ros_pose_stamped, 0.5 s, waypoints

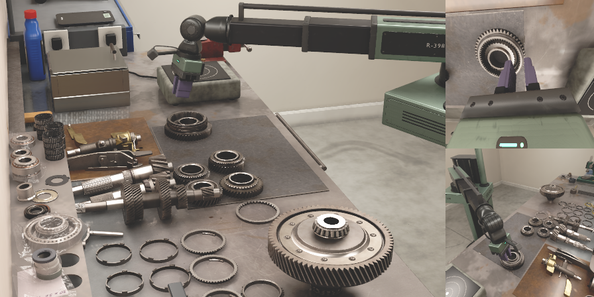R 638 495 102, 7 22 -97, 95 -32 0, 19. Base. Camera -912 1707 838, 68 -60 -42, -66 -75 0
pose: {position: {x: 0.6382, y: 0.4948, z: 0.1016}, orientation: {x: -0.808, y: -0.578, z: -0.094, w: 0.069}}
gripper: {position: 0.0190}
base: {forward: 0.0000, left: 0.0000, turn_left: 0.000}

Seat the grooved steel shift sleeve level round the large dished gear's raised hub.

pose: {position: {x: 0.5706, y: 0.4404, z: 0.1038}, orientation: {x: -0.807, y: -0.574, z: -0.117, w: 0.068}}
gripper: {position: 0.0672}
base: {forward: -0.0002, left: 0.0001, turn_left: 0.000}
